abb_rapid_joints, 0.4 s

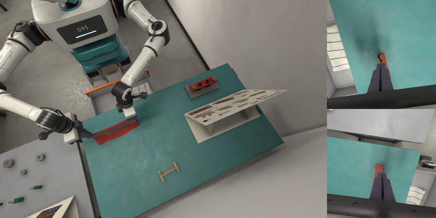R joints 96 38 -97 83 -84 81 -45, 552 -196 965, 7 9 -99, -100 0 -7, 3. L joints 98 15 -99 72 -81 79 -34, 552 39 966, 7 -9 -99, 100 0 7, 3. Torso joints 382. Base. Camera 858 108 1758, -33 12 -94, 41 91 -2
T_ROB_R: MoveAbsJ [96.2,37.7,-96.6,82.9,-84.2,81.4,-45.4], vmax, fine, tool0;
T_ROB_R: g_MoveTo 2.6;
T_ROB_L: MoveAbsJ [97.5,14.6,-99.1,72.2,-81.4,79.1,-33.7], vmax, fine, tool0;
T_ROB_L: g_MoveTo 2.6;
Set_torso [382.0];
Set_base [0.0,0.0,0.0];

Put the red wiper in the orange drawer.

T_ROB_R: MoveAbsJ [93.2,41.7,-98.0,91.4,-85.7,79.3,-40.8], vmax, fine, tool0;
T_ROB_R: g_MoveTo 1.5;
T_ROB_L: MoveAbsJ [95.0,17.6,-100.6,81.2,-82.9,76.7,-27.7], vmax, fine, tool0;
T_ROB_L: g_MoveTo 2.9;
Set_base [-0.1,0.0,0.0];
